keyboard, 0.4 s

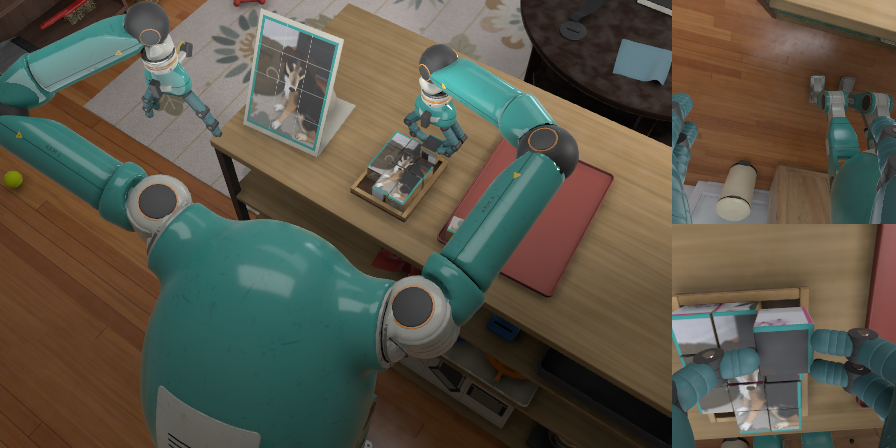R 158 1102 868, 3 100 -2, 81 -4 -58, 33, tips 0 -25 129, 12 25 131, -12 25 131. L -343 948 829, 0 100 0, 90 0 -43, 126, tips 0 75 145, 12 -74 147, -12 -74 147. Base. Camera 1191, -4 85 52, 100 5 0

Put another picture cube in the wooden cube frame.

R> a1 f9 x15
